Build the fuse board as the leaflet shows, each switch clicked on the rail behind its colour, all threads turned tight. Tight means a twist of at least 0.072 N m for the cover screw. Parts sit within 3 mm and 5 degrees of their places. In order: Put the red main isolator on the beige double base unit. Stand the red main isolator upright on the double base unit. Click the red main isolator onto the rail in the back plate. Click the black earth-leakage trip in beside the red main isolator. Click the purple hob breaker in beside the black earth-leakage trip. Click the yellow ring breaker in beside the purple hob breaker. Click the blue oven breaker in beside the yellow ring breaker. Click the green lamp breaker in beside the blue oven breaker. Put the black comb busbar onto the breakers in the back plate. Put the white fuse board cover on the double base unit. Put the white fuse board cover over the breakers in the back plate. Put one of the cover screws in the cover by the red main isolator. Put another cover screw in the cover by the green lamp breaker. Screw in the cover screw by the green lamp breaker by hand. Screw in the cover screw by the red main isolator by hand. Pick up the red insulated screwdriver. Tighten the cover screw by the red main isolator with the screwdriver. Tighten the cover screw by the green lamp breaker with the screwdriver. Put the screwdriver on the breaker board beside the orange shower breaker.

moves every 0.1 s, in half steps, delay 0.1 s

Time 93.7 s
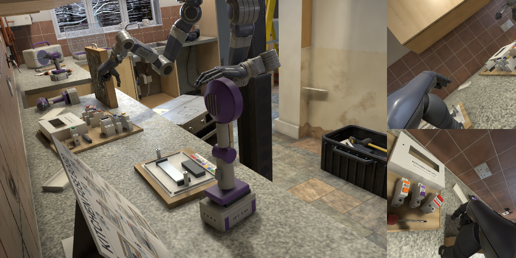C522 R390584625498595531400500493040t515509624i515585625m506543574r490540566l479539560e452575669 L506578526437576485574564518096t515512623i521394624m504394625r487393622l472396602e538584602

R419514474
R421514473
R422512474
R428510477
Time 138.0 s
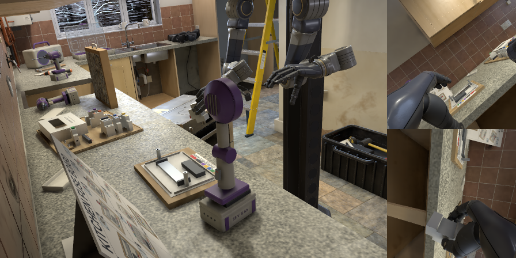C522 R493605568433561541448500415029t515523624i524568625m506568625r490543556l478542551e538588647 L564579508437577485574564518096t515512623i521394624m504394625r487393622l472396602e596585583

R460452500508512512500e440478462
R462454501507512510500e446476468
R463454502505510508500e453476471
R468454502507508507500e458476475
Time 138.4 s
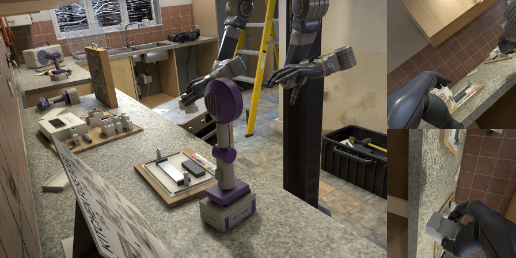C522 R483595568432553551440500420029t515523624i524568625m506568625r490543556l478542551e525583639 L564579508437577485574564518096t515512623i521394624m504394625r487393622l472396602e596585583

R471458502507508507500e464478478
R475462502504506507500e469480482
R481466503503504505500e474482486
R483470504502504503500e479484490
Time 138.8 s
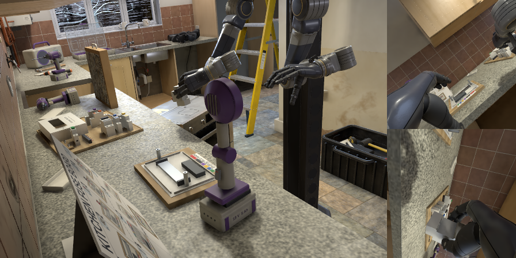C522 R477586568433548556436500423029t515523624i524568625m506568625r490543556l478542551e517579634 L564579508437577485574564518096t515512623i521394624m504394625r487393622l472396602e596585583

R489478505502504503500e486488493
R495486503e491494494
R498492501
hold
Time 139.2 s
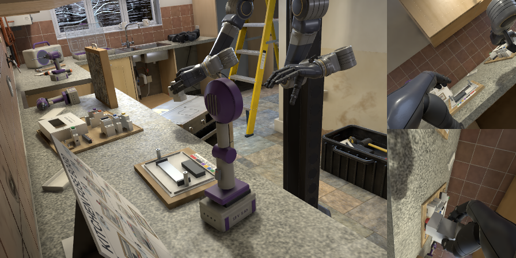C522 R474582569433546559434500425029t515523624i524568625m506568625r490543556l478542551e513576632 L564579508437577485574564518096t515512623i521394624m504394625r487393622l472396602e596585583

hold
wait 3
R503498505
hold
hold
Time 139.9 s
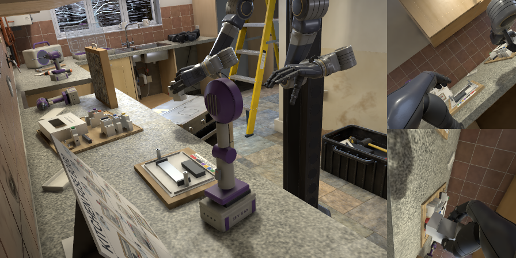C522 R475582569433546558434500425029t515523624i524568625m506568625r490543556l478542551e513576632 L564579508437577485574564518096t515512623i521394624m504394625r487393622l472396602e596585583

hold
B503501500
B512506500
B524512500
B535517500
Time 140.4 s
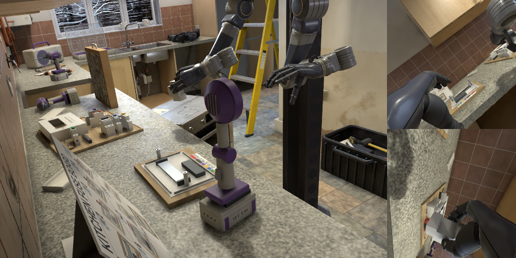C522 R474581568433546558434500425029t515523624i524568625m506568625r490543556l478542551e512576631 L563578507437576485574565518096t515512623i521394624m504394625r487393622l472396602e594585581

B544520500
B549523500
B550524501
B548523501
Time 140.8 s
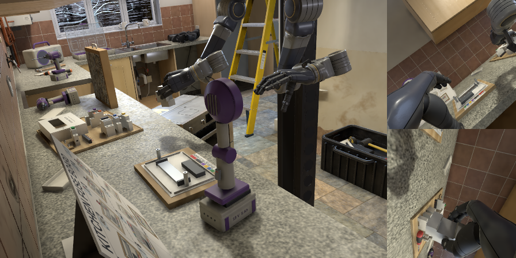C522 R461582551433546558434500425029t515523624i524568625m506568625r490543556l478542551e500576614 L550579489437577485574564518096t515512623i521394624m504394625r487393622l472396602e582585565

B543520500
B534516500
B523511500
B512506500
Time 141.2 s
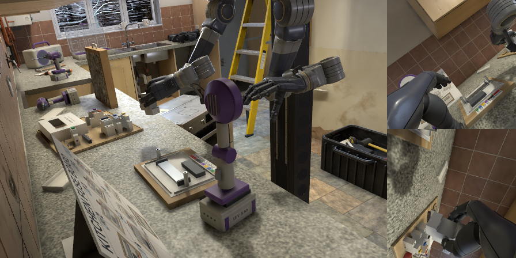C522 R449582533433546558434500424029t515523624i524568625m506568625r490543556l478542551e488576597 L538579471438577485574564518096t515512623i521394624m504394625r487393622l472396602e570585548

hold
hold
hold
hold
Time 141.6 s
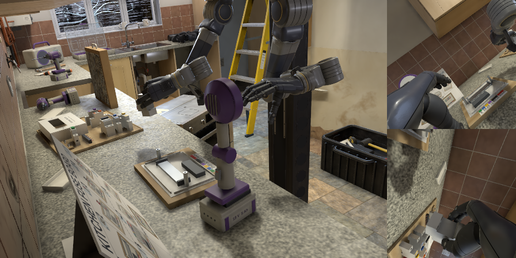C522 R447582531433546558434500425029t515523624i524568625m506568625r490543556l478542551e486576594 L537579469437577485574564518096t515512623i521394624m504394625r487393622l472396602e568585545

hold
hold
hold
hold
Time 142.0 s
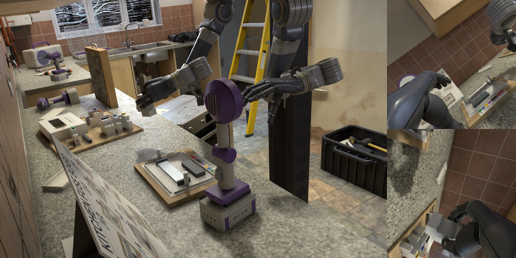C522 R447582530433546558434500425029t515523624i524568625m506568625r490543556l478542551e486576594 L536579469437577485574564518096t515512623i521394624m504394625r487393622l472396602e568585545

hold
R505512504
R504528502
R505534504
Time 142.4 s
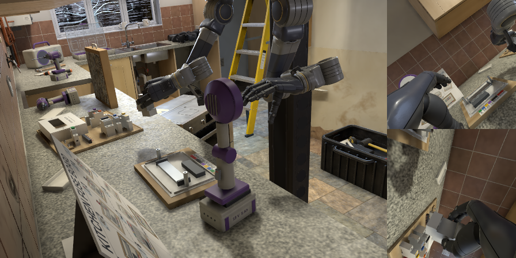C522 R448583531433546558434500424029t515523624i524568625m506568625r490543556l478542551e486577594 L537579469437576485574564518096t515512623i521394624m504394625r487393622l472396602e568585545

R507530503
R505516504
Rt501531489i497483495m500485494
R501498502
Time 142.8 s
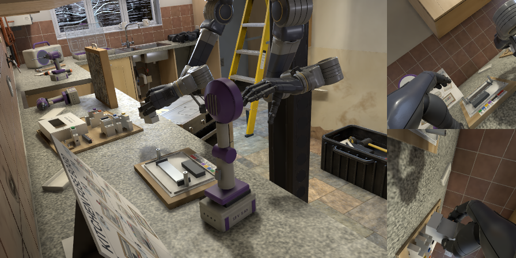C522 R448589531433545558434500425029t515523624i524568625m506568625r490543556l478542551e489578596 L536579469437577485574564518096t515512623i521394624m504394625r487393622l472396602e568585545

hold
hold
hold
R501524502
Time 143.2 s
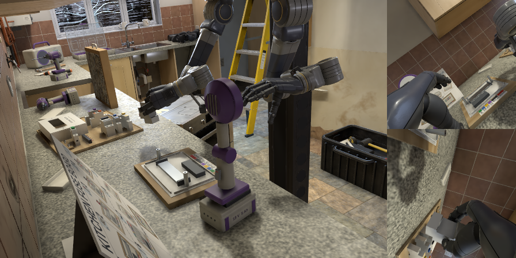C522 R448589531433546558434500424029t515523624i523567625m507568625r490543556l478542551e489578596 L536579469437577485574564518096t515512623i521394624m504394625r487393622l472396602e568585545

R501548502501500502500
R504556502
R504554502501500502500
R503548501
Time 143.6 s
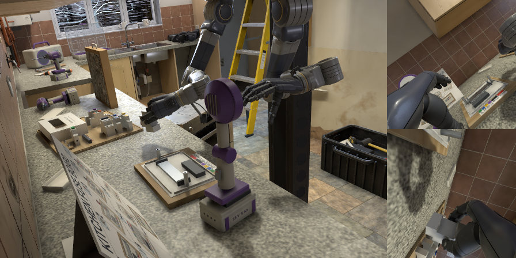C522 R448599531433545559434500425029t515523624i523567625m507568625r490543556l478542551e491580598 L536579469437577485574564518096t515512623i521394624m504394625r487393622l472396602e568585545

R501538502
R501532502
R502528503
R503516501
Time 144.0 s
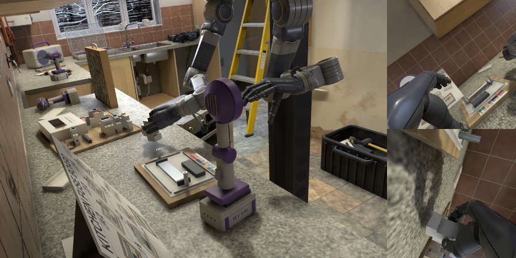C522 R448608531432544559434500425029t515523624i523567625m507568625r490543556l478542551e493581598 L536579469437577485574564518096t515512623i521394624m504394625r487393622l472396602e568585545

hold
hold
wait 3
R500500504501500502500
R500504504
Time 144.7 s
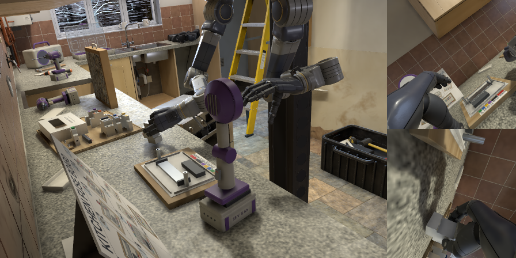C522 R448610531432544559434500425029t515523624i523567625m507568625r490543556l478542551e494581598 L536579469437577485574564518096t515512623i521394624m504394625r487393622l472396602e568585545

R501506502
R503506501
R501504502
R501506502t503532489i499484495m499486495
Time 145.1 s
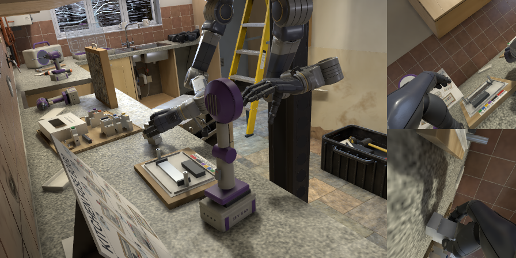C522 R448611531432543559434500425029t514523624i523567625m507568625r490543556l478542551e494582598 L536579469437577485574564518096t515512623i521394624m504394625r487393622l472396602e568585545

R501508502
R499498503500500500500
hold
hold
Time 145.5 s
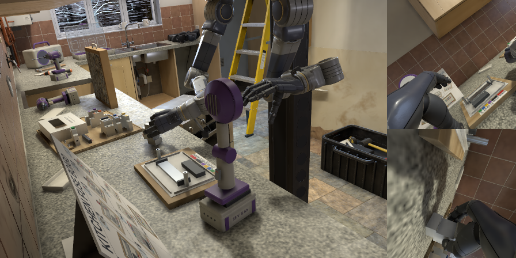C522 R448611531432543559434500425029t514523624i524567625m506568625r490543556l478542551e494582598 L537579469437576485574564518096t515512623i521394624m504394625r487393622l472396602e568585545

hold
hold
hold
Rt502520495i498490498m500491497
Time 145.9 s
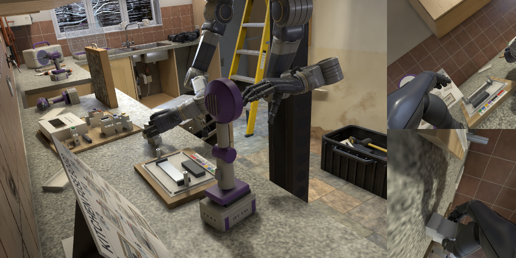C522 R448611531432543559434500425030t514523624i524567625m506568625r490543556l478542551e494582598 L536579469437576485574564518096t515512623i521394624m504394625r487393622l472396602e568585545

Rt500503500i500498500m500498500
Rt500499500i500501500m500501500
Rt500498500i500502500m500503500
Rt500498500i500504500m500504500
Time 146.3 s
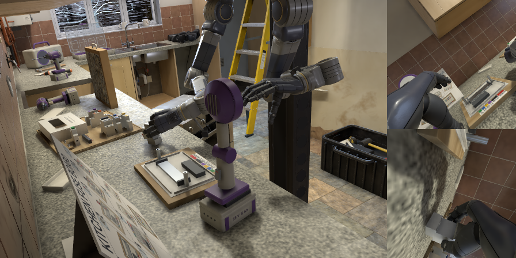C522 R448611531432543559434500425033t515520625i524569626m506569625r490543556l478542551e494582598 L536579469437577485574564518096t515512623i521394624m504394625r487393622l472396602e568585545

Rt500495500i500506500m500506500r500499501l500499501
Rt500488500i500514500m500513500r500497503
Rt500485500i500517500m500517500r500498506l500499504
Rl501499503
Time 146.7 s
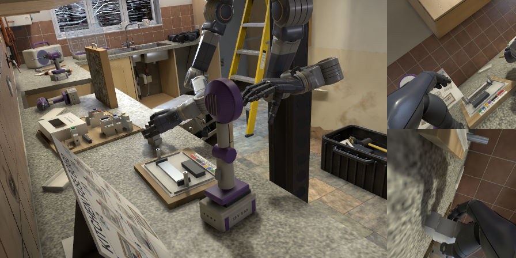C522 R448611531432543559434500425052t514512625i524580626m507580626r490540558l478541552e494582598 L536579469437577485574564518096t515512623i521394624m504394625r487393622l472396602e568585545

Rr500500503l501499506
Rt501499500r500500502
Rr500500502l500499504
R501496502495500496500r500500502l500500502
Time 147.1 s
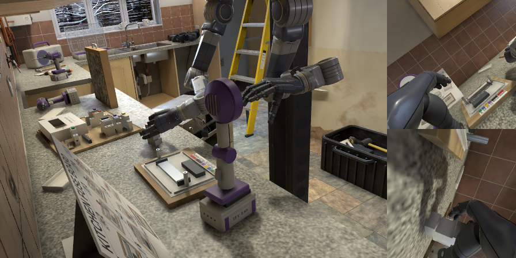C522 R448611531432543559434500425070t515504625i524589626m507589625r490540563l479539558e494582598 L536579469437577485574564518096t515512623i521394624m504394625r487393622l472396602e568585545

R499488503486500485500r500500502
R497482507479500475500r500500502
R497480509477500472500
R495480508474500471500
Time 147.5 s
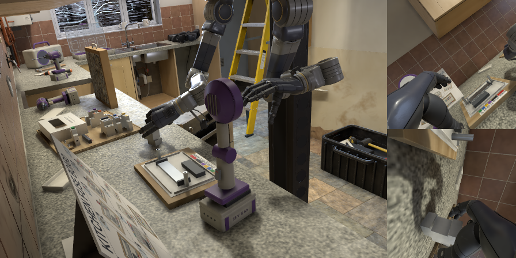C522 R448609532439558553434500425070t515504625i524589626m507589625r490540565l479539559e495582601 L536579469437576485574564518096t515512623i521394624m504394625r487393622l472396602e568585545

R494478506474500471500
R495480508477500472500
R497480507477500472500
R494482506475500473500
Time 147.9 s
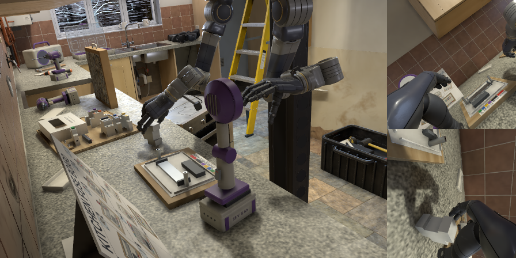C522 R447605532454579540434500425070t515504625i524589626m507589625r490540566l479539559e497584606 L536579469437576485574564518096t515512623i521394624m504394625r487393622l472396602e568585545

R495484508475500473500
R495488508475500473500
R497490507477500472500
R496494505477500472500
